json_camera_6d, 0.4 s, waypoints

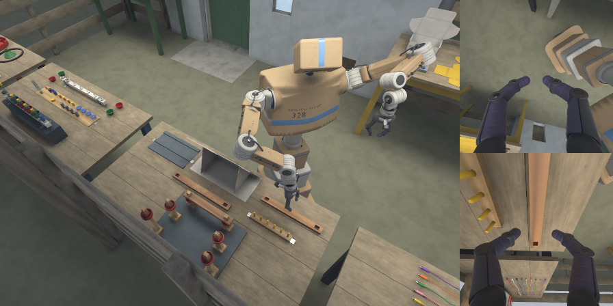R 326 263 1337, 25 71 66, 58 -66 48, 53, tips 0 -35 146, 0 34 146. L 729 -95 1302, 8 62 78, -96 -15 23, 20, tips 0 19 146, 0 -18 147. Base. Camera 2200, -4 -61 -79
{"right": {"position": [0.326, 0.263, 1.337], "rotation": [-0.778, -0.259, 0.572, 0.575, -0.659, 0.484], "gripper": 0.053, "thumb": [0.000, -0.035, 0.146], "index": [0.000, 0.034, 0.146]}, "left": {"position": [0.729, -0.095, 1.302], "rotation": [-0.261, 0.769, -0.583, -0.962, -0.155, 0.226], "gripper": 0.020, "thumb": [0.000, 0.019, 0.146], "index": [0.000, -0.018, 0.147]}, "base": [0.000, 0.000, 0.000]}

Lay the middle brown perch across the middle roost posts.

{"right": {"position": [0.332, 0.328, 1.421], "rotation": [-0.779, -0.259, 0.572, 0.575, -0.660, 0.484], "gripper": 0.053, "thumb": [0.000, -0.036, 0.146], "index": [0.000, 0.035, 0.146]}, "left": {"position": [0.729, -0.095, 1.302], "rotation": [-0.261, 0.769, -0.583, -0.962, -0.155, 0.226], "gripper": 0.021, "thumb": [0.000, 0.019, 0.146], "index": [0.000, -0.019, 0.147]}, "base": [0.000, 0.000, 0.001]}
